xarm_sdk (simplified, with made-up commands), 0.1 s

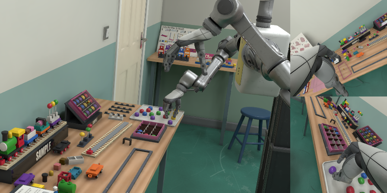R 419 -307 52, 0 1 -100, 78 63 0, 19, tips 15 26 134, 16 75 135, 7 47 80, -11 43 71. L 350 540 506, 0 0 -100, -100 0 0, 104, tips 9 10 133, 25 -112 135, 6 -113 135, -11 -113 131. Base. Camera 324 1904 802, 11 -95 -28, -99 -13 8
right.set_servo_cartesian([418.5, -307.5, 51.8, 179.9, -0.3, 128.8])
right.set_gripper_position(152)
right.move_thumb(14.6, 26.3, 133.8)
right.move_index(16.4, 75.1, 135.3)
right.move_middle(6.9, 47.0, 79.8)
right.move_ring(-10.7, 43.4, 70.9)
left.set_servo_cartesian([350.0, 540.4, 505.7, 179.8, -0.1, -90.0])
left.set_gripper_position(850)
left.move_thumb(8.8, 9.9, 133.1)
left.move_index(24.9, -112.5, 134.8)
left.move_middle(6.5, -112.6, 135.3)
left.move_ring(-11.4, -113.3, 131.3)
base.move(0.0, 0.0, 0.0)

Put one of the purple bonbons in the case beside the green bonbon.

right.set_servo_cartesian([418.6, -306.5, 45.3, 179.9, -0.3, 128.8])
right.set_gripper_position(154)
right.move_thumb(15.2, 26.2, 133.6)
right.move_index(16.7, 74.7, 135.0)
right.move_middle(6.9, 47.2, 80.1)
right.move_ring(-10.7, 43.4, 70.5)
left.set_servo_cartesian([349.5, 540.2, 505.9, 179.9, -0.1, -90.0])
base.move(0.0, 0.1, 0.0)
